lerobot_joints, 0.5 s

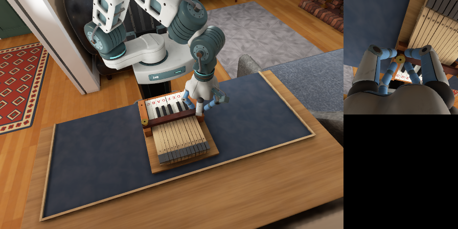R joints 79 -119 30 95 0 55 158, 410 106 109, 0 0 -100, -46 -89 0, 35, tips 0 -27 157, 27 0 157, 0 27 157, -27 0 157. Torso joints 542. Base. Camera 751 -75 621, -55 11 -83, 29 96 -6
{"j1.pos": 78.7, "j2.pos": -118.8, "j3.pos": 29.5, "j4.pos": 95.2, "j5.pos": -0.2, "j6.pos": 55.3, "j7.pos": 157.6, "grip.pos": 22, "thumb_x.pos": 0.0, "thumb_y.pos": -27.1, "thumb_z.pos": 157.0, "index_x.pos": 27.0, "index_y.pos": 0.0, "index_z.pos": 157.2, "middle_x.pos": 0.0, "middle_y.pos": 27.1, "middle_z.pos": 157.2, "ring_x.pos": -27.2, "ring_y.pos": 0.0, "ring_z.pos": 157.4, "t1.pos": 541.9, "forward.pos": 0.0, "left.pos": 0.0, "turn_left.pos": 0.0}

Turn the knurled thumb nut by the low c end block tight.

{"j1.pos": 73.2, "j2.pos": -114.4, "j3.pos": 26.7, "j4.pos": 99.5, "j5.pos": -0.1, "j6.pos": 53.9, "j7.pos": 95.1, "grip.pos": 22, "thumb_x.pos": 0.0, "thumb_y.pos": -27.1, "thumb_z.pos": 156.5, "index_x.pos": 27.5, "index_y.pos": 0.0, "index_z.pos": 156.8, "middle_x.pos": 0.0, "middle_y.pos": 27.6, "middle_z.pos": 157.1, "ring_x.pos": -26.7, "ring_y.pos": 0.0, "ring_z.pos": 157.6, "t1.pos": 540.8, "forward.pos": 0.0, "left.pos": 0.0, "turn_left.pos": 0.0}
